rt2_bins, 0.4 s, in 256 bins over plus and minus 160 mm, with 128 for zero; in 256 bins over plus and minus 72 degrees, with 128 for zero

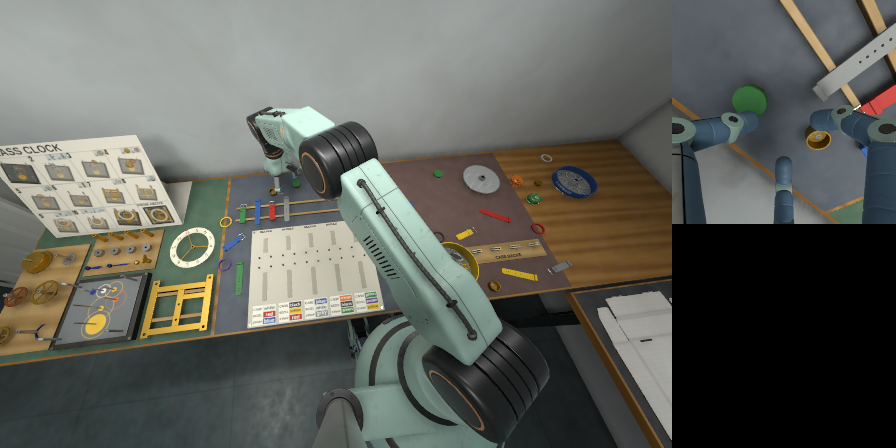R 568 340 842, 1 0 -100, -35 94 0, 54, tips 0 -34 139, 30 18 139, -31 18 139. Base. Head -6 63. Camera 35 203 1510, 45 -5 -89, -11 -99 0

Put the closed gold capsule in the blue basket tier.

0 138 115 128 128 128 145 167 128 130 124 126 126 123 130 127 125 128 128 128 128 128
